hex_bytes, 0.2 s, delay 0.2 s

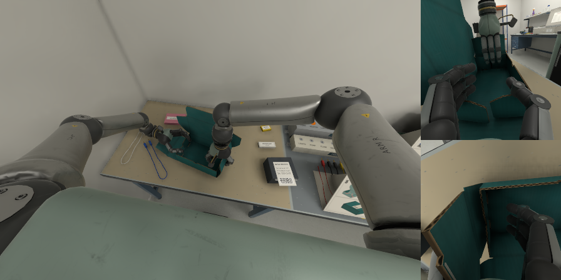R 45 632 302, 1 100 -1, -91 1 42, 57, tips 0 -38 145, 23 36 146, 0 37 147, -23 36 147. L -136 615 389, 92 5 -40, -40 20 -89, 56, tips 0 38 145, 23 -36 147, 0 -36 147, -23 -36 147. Base. Head 11 56. Camera 702, 0 83 56, 100 0 0

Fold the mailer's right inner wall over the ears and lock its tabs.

8008008008008008008E6800800800800800800800800800800800800800800800800800800837800800800800800800800800800800800800800800800800800
